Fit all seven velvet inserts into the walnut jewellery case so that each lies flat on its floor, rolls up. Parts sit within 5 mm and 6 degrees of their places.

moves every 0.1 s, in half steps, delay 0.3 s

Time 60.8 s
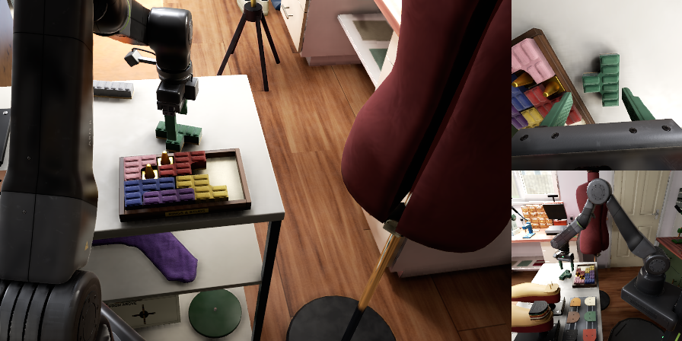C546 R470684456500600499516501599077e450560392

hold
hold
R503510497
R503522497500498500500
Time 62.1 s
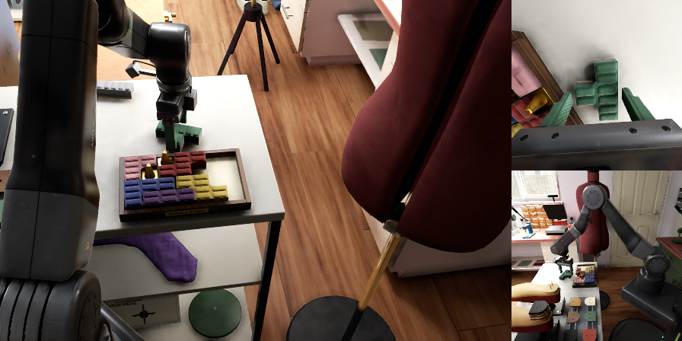C546 R470692458500600500517500599077e450565398

hold
R500498497500500500497
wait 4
R501498498500500500496
hold
R500500497500500500497
hold
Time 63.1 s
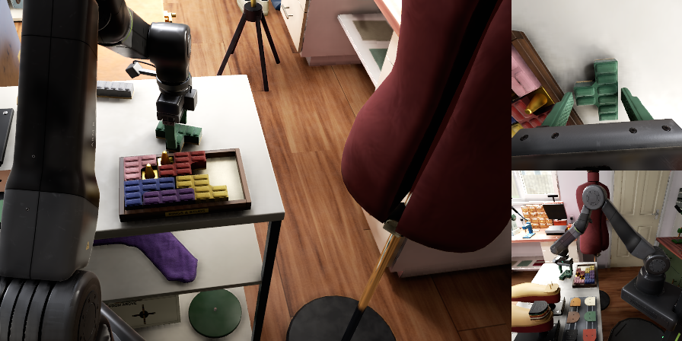C546 R470692458500600500517500599073e450565398

R500498497500500500497
hold
R501498498502500501497
hold
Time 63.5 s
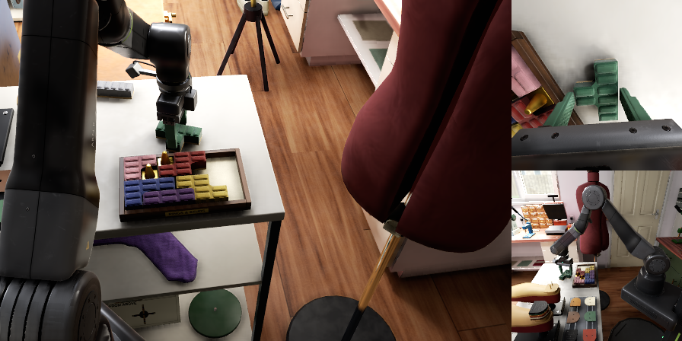C546 R470693458500600500517500599067e450566398

hold
R500490497
R500476497
R505458491500508500500
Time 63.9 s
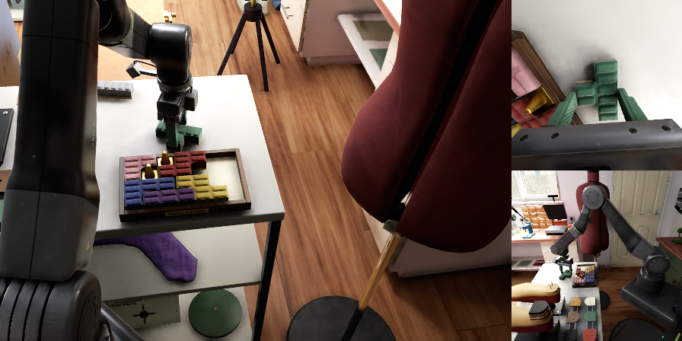C546 R470693458500600500517500599064e450565398

R515440481500522500500
R530442467500540500500
R543464455500558500500
R552484447500568500500
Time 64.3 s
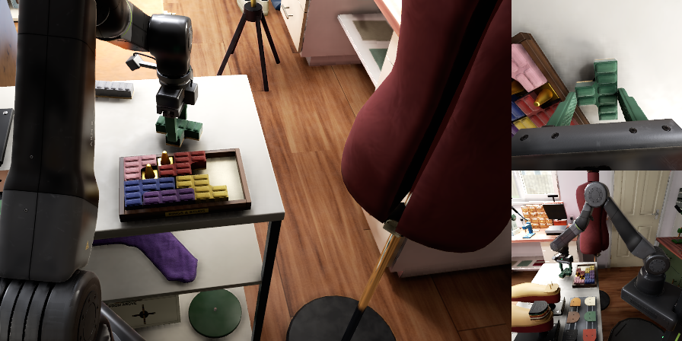C546 R470686457500600500521500598064e450563395

R556494445500574500500
R556498442500576500500
R554498441498576499500
R550498445498570499500
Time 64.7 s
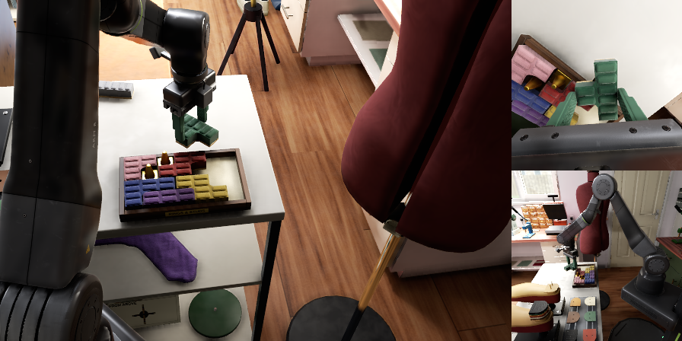C546 R480680447500600500562500579064e454556387

R545498452500560500500
R533498463500546500500
R518500478500526500500
R505500491500510500500
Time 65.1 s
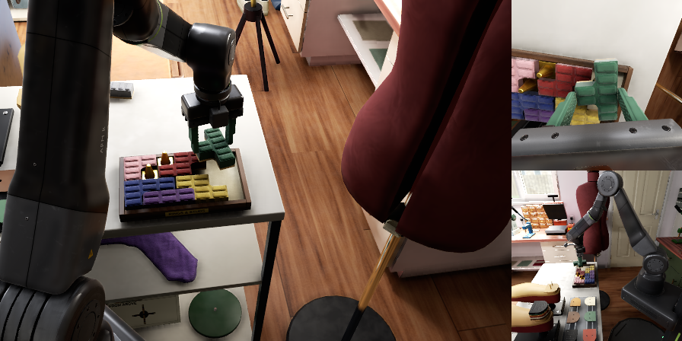C546 R492680435500600500594500535064e460553382

R501502496
R500502497
R500502497
hold
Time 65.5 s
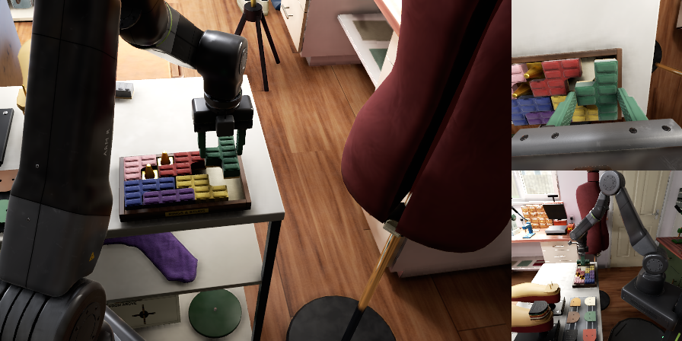C546 R495680432500600500598500518064e463552379

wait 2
R501500498
R501504498
R501512498500502500500
R498518499
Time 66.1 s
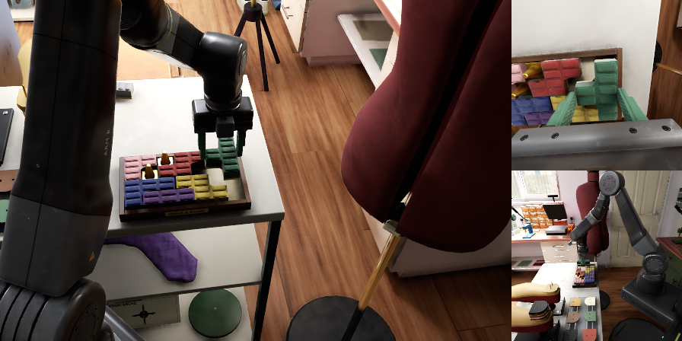C546 R495681431500600500598500518064e463552380

R498518499
R500514497
R498516496500500503500
R497518497499500507500
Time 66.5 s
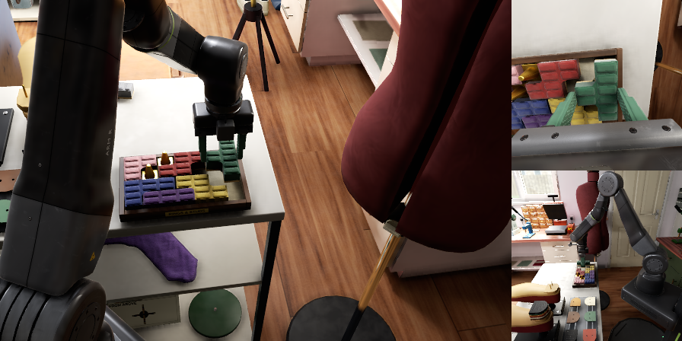C546 R495683432500600500599500517064e464553382

R490512497498498512500
R479504493497498513500
R474500494497498513500
R475502495500498513500
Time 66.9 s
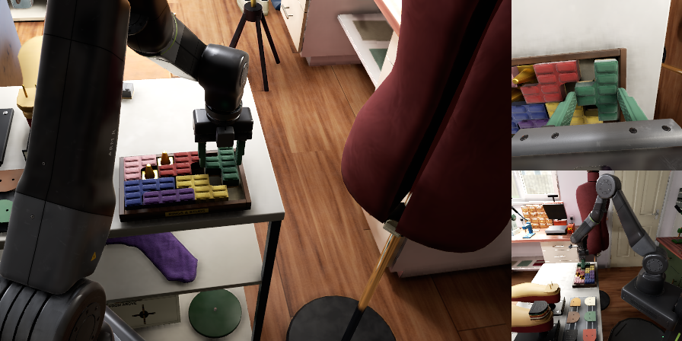C546 R495687431497600499598503517064e465555384

R484502497
R493502496
hold
hold
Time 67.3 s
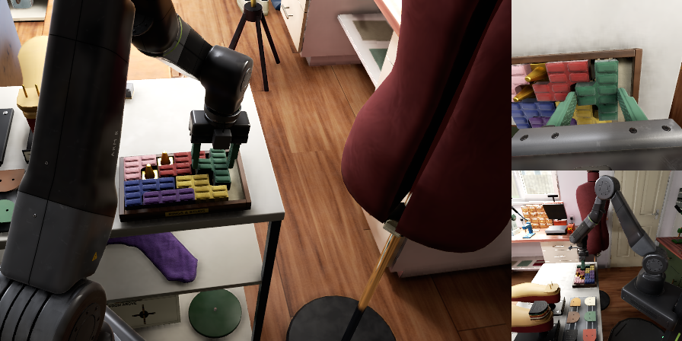C546 R490688431487599498597513519064e466556385

hold
R500500497500500500507
hold
hold
hold
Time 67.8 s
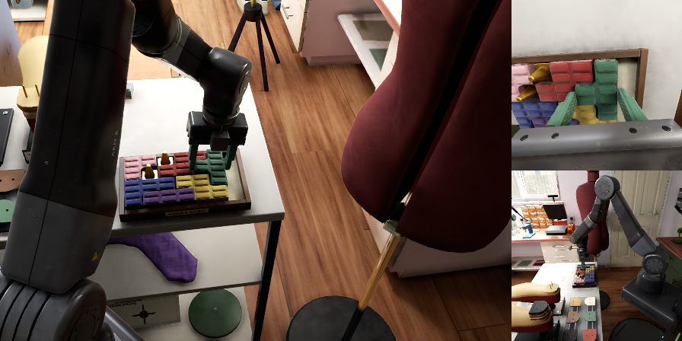C546 R489689431487599498597514519064e466556385

hold
hold
R496490502500498500500
R492476506501496498500
R479470519503488497500
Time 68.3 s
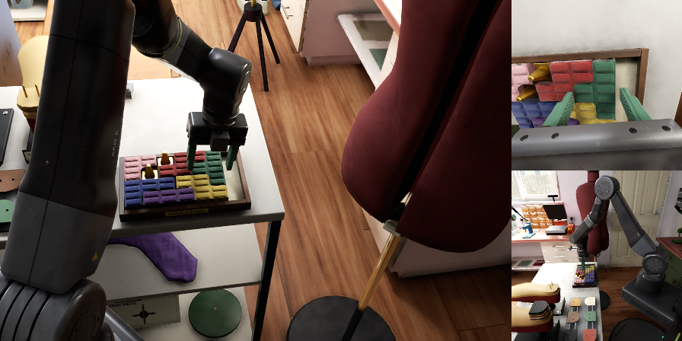C546 R489689430487599498597514519071e466556385

R458472538503476497500
R441482555504466498500
R431492568505460497500
R425498573505458497500
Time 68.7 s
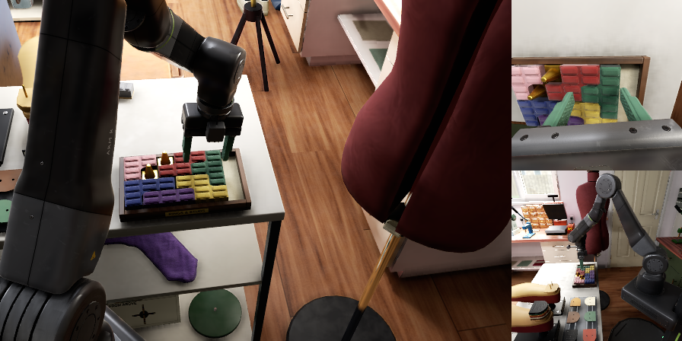C546 R486684434488599498596512526071e463555384

R420498574505458497500
R422498573504458498500
R423498574506456499500
R425500573506456499500
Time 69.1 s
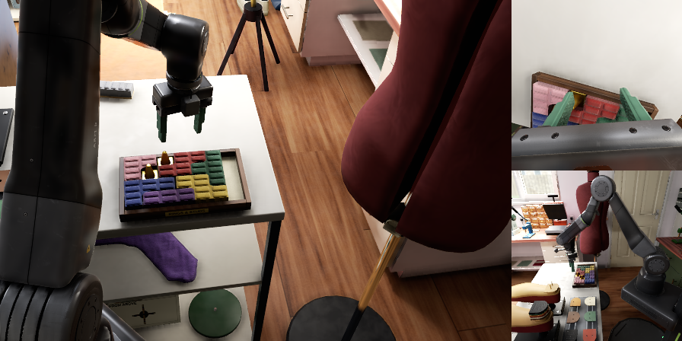C546 R470683449491600498584509553071e454557389

R423500571505458497500
R423500571505458497500
R423502574504456498500
R423506574503456497500
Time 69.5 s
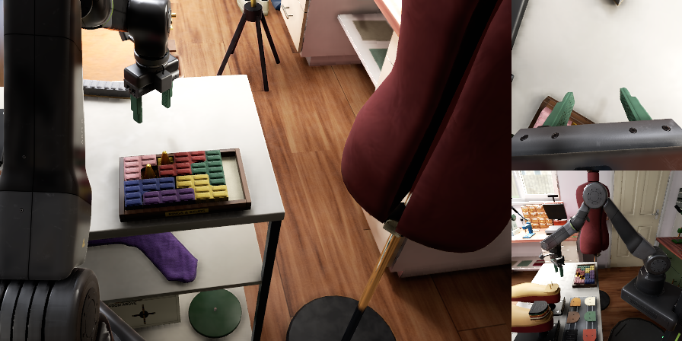C546 R453683466493600498562505578071e445564396

R423508574503458497500
R426508571504458498500
R430508566504460498500
R441504555503468497500
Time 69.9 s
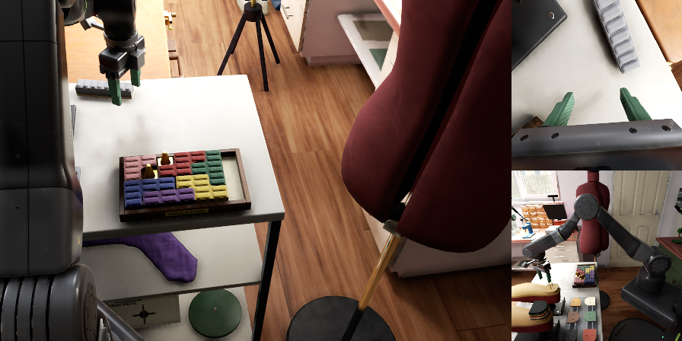C546 R436684483497600499533502594071e435573404

R461502538503478497500
R479500519503488497500
R493498505501494498500
R498498499
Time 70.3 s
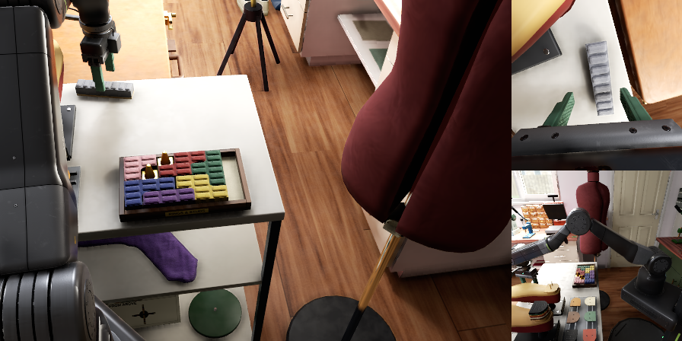C546 R422686496499600499507501600071e426587412

hold
R500498497
R500504497500502500472
R501516496
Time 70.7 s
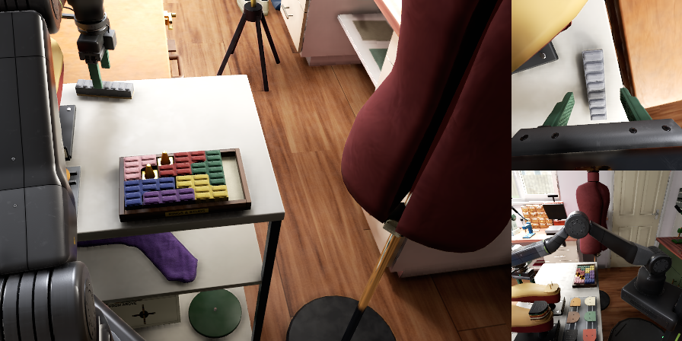C546 R421686498500600500502500600071e424590413

R501522496
R503518497
R501514498
R500510497
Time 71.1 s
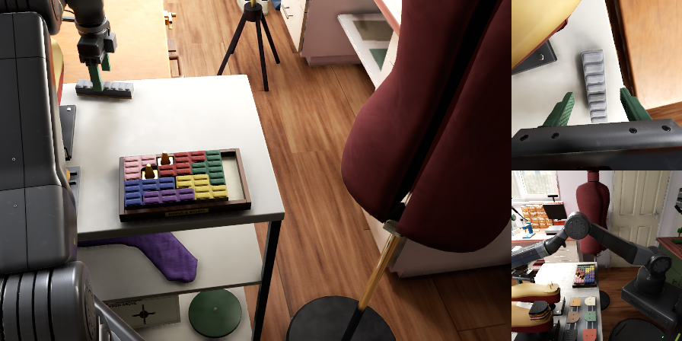C546 R421689498500600500503500600071e424591414

R500506497
hold
hold
hold
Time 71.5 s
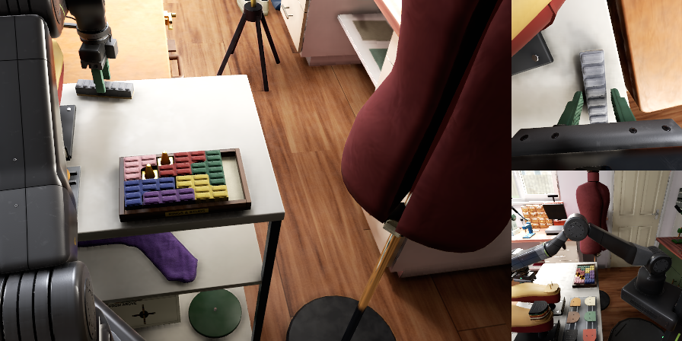C546 R421692498500600500503500600043e423593415

hold
hold
hold
R501498496
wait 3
R501496498502500501497
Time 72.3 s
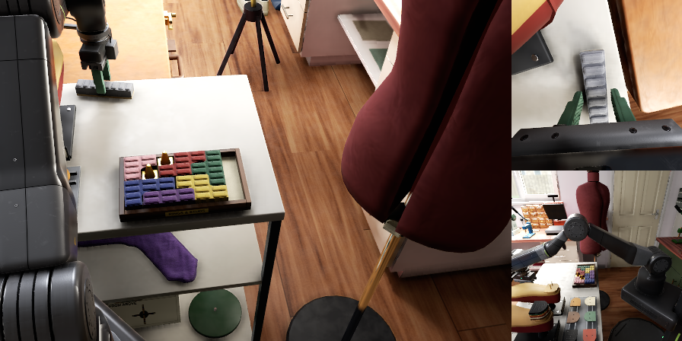C546 R421693498500600500503500600043e424593415

hold
hold
R498498499500500500497
hold
R500498497500500500497
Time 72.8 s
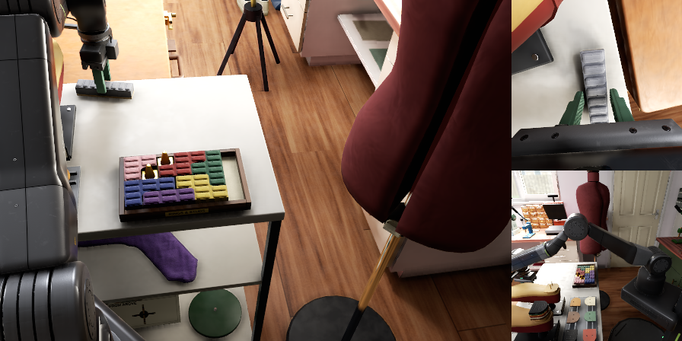C546 R421692498500600500503500600040e424592414

hold
R500498497500500500497
hold
hold
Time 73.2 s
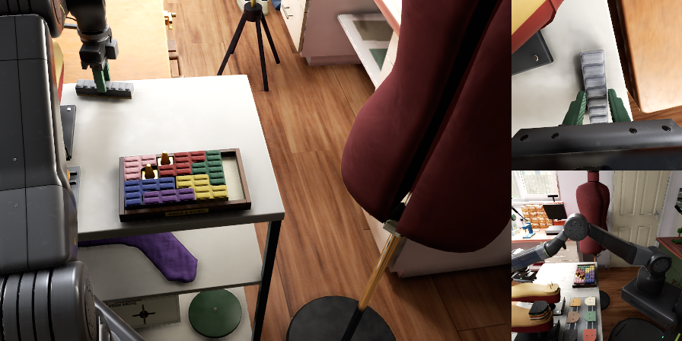C546 R421692498500600500503500600034e424592414

R503490497
R503476497
R510454490500504500500
R523434478500510500500
R546436460500520500500
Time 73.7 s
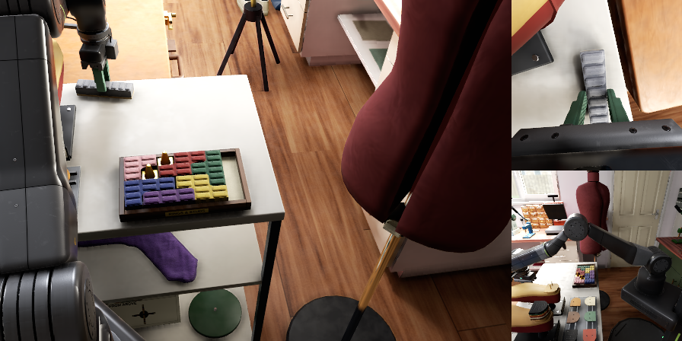C546 R421692498500600500503500600031e424592414

R568458442500532500500
R583480434500538500500
R586492431500538500500
R586496431500538500500
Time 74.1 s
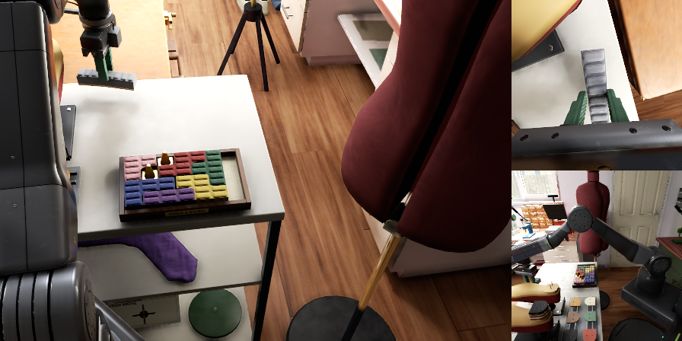C546 R426680493500600500511500599031e427582409

R585498428500540500500
R585498428498540499500
R587498429498540499500
R587498429500540500500
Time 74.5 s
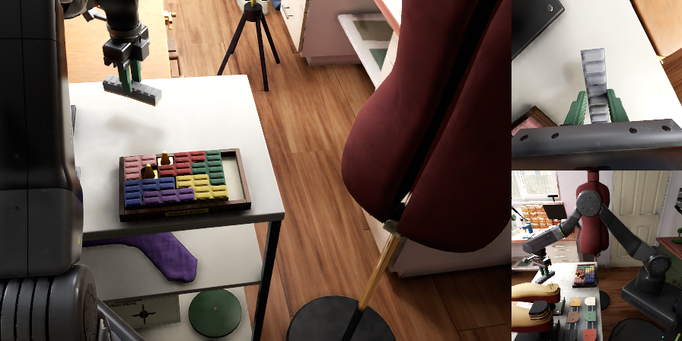C546 R442678481500600500536500593031e437569401

R587498429500540500500
R587498429498538499500
R586498431498538499500
R586498431500540500500
